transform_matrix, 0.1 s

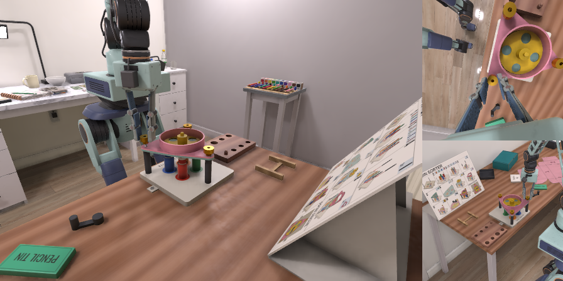R 390 -175 919, 1 0 -100, 88 48 1, 27. Base. Camera 895 -495 1153, -59 70 -40, 76 65 2
matrix: -0.477 0.879 0.008 0.390 0.879 0.477 -0.005 -0.175 -0.008 0.005 -1.000 0.919; gripper: 0.027
base: 0.000 0.000 0.000

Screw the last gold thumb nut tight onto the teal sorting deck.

matrix: -0.342 0.940 0.004 0.390 0.940 0.342 -0.008 -0.174 -0.009 0.001 -1.000 0.916; gripper: 0.021
